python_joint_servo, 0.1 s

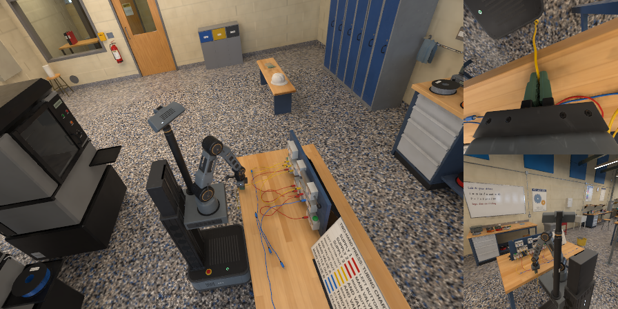R joints -32 21 140 0 19 45, 308 157 19, 1 0 -100, 21 98 0, 3. Torso joints 470. Base. Camera 323 -980 1327, -3 76 -65, 98 -9 -15
arm.servo_j([-0.566, 0.367, 2.438, -0.006, 0.328, 0.782])
arm.gripper.move(0.003)
torso.move(0.470)
base.move(0.000, 0.000, 0.000)

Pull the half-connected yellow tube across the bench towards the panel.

arm.servo_j([-0.564, 0.232, 2.438, -0.004, 0.461, 0.778])
arm.gripper.move(0.000)
